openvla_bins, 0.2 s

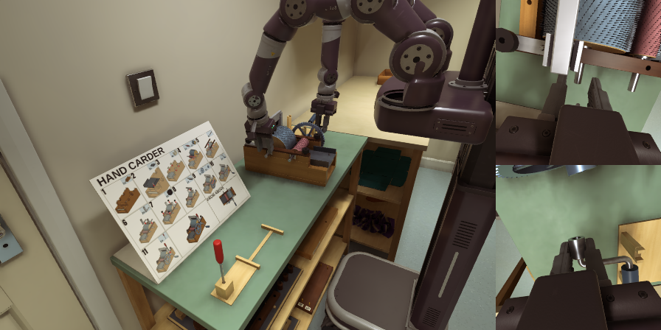R 316 -156 1207, 2 87 49, -83 -26 49, 21. L 64 -62 1017, 22 69 69, 88 17 -45, 32. Base. Camera 581, -7 -87 -48

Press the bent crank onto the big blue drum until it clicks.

108 123 141 123 128 125 1 128 128 128 128 128 128 88 128 128 128
